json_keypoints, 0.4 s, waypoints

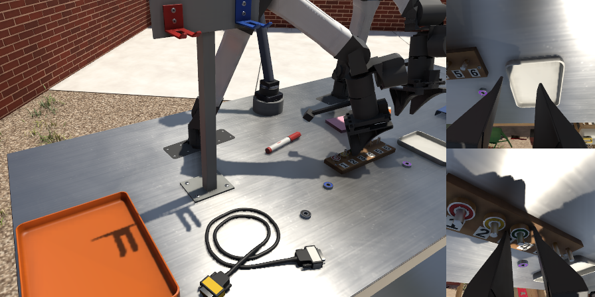R 346 -14 826, 24 26 -94, -71 71 1, 29. L 353 178 884, 25 -11 -96, 41 91 0, 42. Camera 765 -709 1276, -70 49 -52, 57 82 0
{"right": {"points": [316.7, -44.6, 937.9, 363.1, -30.9, 825.4, 328.5, 3.7, 826.0]}, "left": {"points": [323.0, 191.0, 998.9, 366.0, 206.3, 883.7, 340.8, 149.7, 883.4]}}

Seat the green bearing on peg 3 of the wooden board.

{"right": {"points": [320.4, -64.6, 964.2, 370.8, -58.4, 851.1, 328.8, -13.2, 851.7]}, "left": {"points": [323.1, 190.8, 999.0, 366.1, 206.3, 883.7, 340.9, 149.6, 883.4]}}
